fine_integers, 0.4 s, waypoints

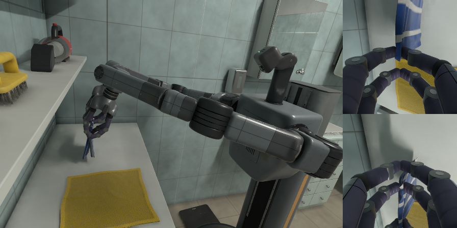R 740 -399 1035, 40 3 -91, -92 1 -40, 0, tips 22 -5 177, 22 7 177, -22 11 176, -22 -8 177. L 740 -242 1035, 41 -2 -91, -91 -1 -41, 0, tips 22 7 176, 22 -12 177, -22 -5 177, -22 7 177. Camera 690 588 1445, -32 -88 -35, -95 30 11
74006,-39882,103503,-19757,19873,-3882,0,2236,-497,17677,2211,731,17738,-2211,1110,17643,-2211,-815,17691,73986,-24168,103453,-20015,19988,-4518,0,2212,715,17611,2211,-1171,17656,-2211,-530,17705,-2211,709,17687

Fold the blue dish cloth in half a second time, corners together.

74018,-39882,103483,-19757,19874,-3885,0,2234,2259,16096,2211,-3171,15241,-2211,-2651,15376,-2211,2902,15378,73981,-24170,103427,-20017,19986,-4516,0,2207,-1851,16134,2211,2636,15451,-2211,3321,15220,-2211,-3092,15291
